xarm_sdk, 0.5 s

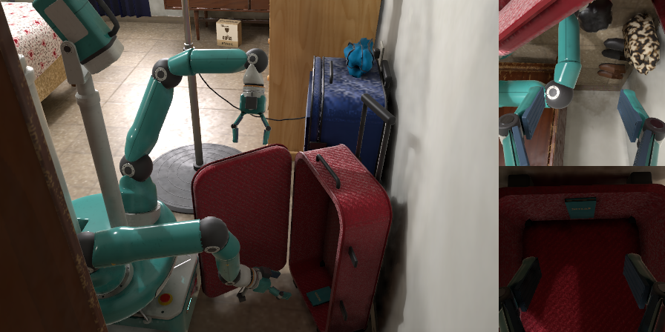R 576 62 175, 72 37 -59, -46 89 0, 84. L 457 139 708, 0 -53 -85, 100 -1 0, 76. Camera 615 -963 1420, -12 80 -58, 99 14 -1
right.set_servo_cartesian([575.7, 61.5, 175.4, 179.7, 54.1, -153.0])
right.set_gripper_position(747)
left.set_servo_cartesian([456.6, 138.9, 707.8, 179.8, 32.1, 89.1])
left.set_gripper_position(673)

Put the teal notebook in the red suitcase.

right.set_servo_cartesian([574.9, 60.4, 176.1, 179.7, 54.2, -153.0])
left.set_servo_cartesian([456.7, 138.9, 707.7, 179.7, 32.1, 89.1])
left.set_gripper_position(677)
